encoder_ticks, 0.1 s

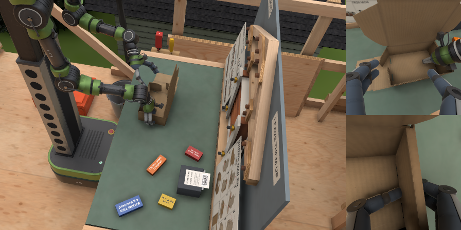R joints -10 2 78 21 -61 92, 520 -153 23, 26 -31 -92, -12 -95 28, 3, tips 0 -10 124, 12 11 128, -12 11 128. L joints -14 -18 110 52 -62 53, 463 38 167, 69 -24 -68, -34 -94 -1, 102, tips 0 61 146, 12 -59 147, -12 -59 147. Torso joints 835. Base. Camera 703 -1162 1472, -5 60 -80, 98 16 6
1929,2068,2938,2293,1357,3093,3,0,-10,124,12,11,128,-12,11,128,1891,1840,3296,2641,1348,2646,102,0,61,146,12,-59,147,-12,-59,147,835,0,0,2048

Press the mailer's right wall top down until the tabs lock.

1929,2071,2926,2293,1362,3091,0,0,1,118,12,0,123,-12,0,122,2012,1921,3246,2627,1249,2783,93,0,56,146,12,-55,147,-12,-55,147,835,0,0,2048
